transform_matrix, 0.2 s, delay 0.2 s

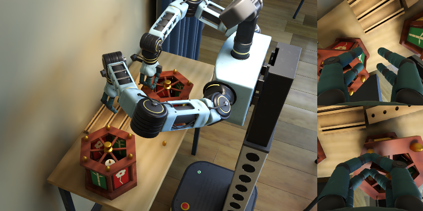R 389 46 210, 2 0 -100, -11 -99 0, 0, tips 19 -4 129, 19 6 130, -19 4 131, -19 -7 131. L 442 240 245, 0 0 -100, -48 -88 0, 28, tips 18 22 131, 19 -22 131, -19 -22 131, -19 22 131. Base. Camera -65 1085 1285, 25 -64 -73, -92 -39 2
right matrix: 0.994 -0.112 0.018 0.389 -0.112 -0.994 0.002 0.046 0.018 -0.004 -1.000 0.210; gripper: 0.000; thumb: 0.019 -0.004 0.129; index: 0.019 0.006 0.130; middle: -0.019 0.004 0.131; ring: -0.019 -0.007 0.131
left matrix: 0.876 -0.482 0.002 0.442 -0.482 -0.876 -0.002 0.240 0.002 0.001 -1.000 0.245; gripper: 0.028; thumb: 0.018 0.022 0.131; index: 0.019 -0.022 0.131; middle: -0.019 -0.022 0.131; ring: -0.019 0.022 0.131
base: 0.000 0.000 0.000

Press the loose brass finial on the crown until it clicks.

right matrix: 0.996 -0.085 0.017 0.398 -0.085 -0.996 -0.001 0.031 0.017 0.000 -1.000 0.246; thumb: 0.019 -0.007 0.130; index: 0.019 0.008 0.130; middle: -0.019 0.006 0.132; ring: -0.019 -0.009 0.132
left matrix: 0.876 -0.482 0.000 0.445 -0.482 -0.876 -0.001 0.241 0.001 0.001 -1.000 0.244; gripper: 0.027
